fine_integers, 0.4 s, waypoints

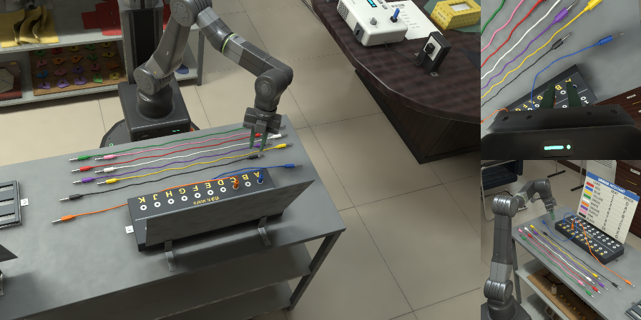R 583 219 133, 21 -12 -97, 51 86 0, 23. Base. Camera 1375 -250 1232, -54 29 -79, 33 94 12
58302,21864,13342,7686,27992,-912,2267,0,0,0

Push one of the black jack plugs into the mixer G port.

55183,22593,14272,13206,29322,542,2267,-11,3,-1
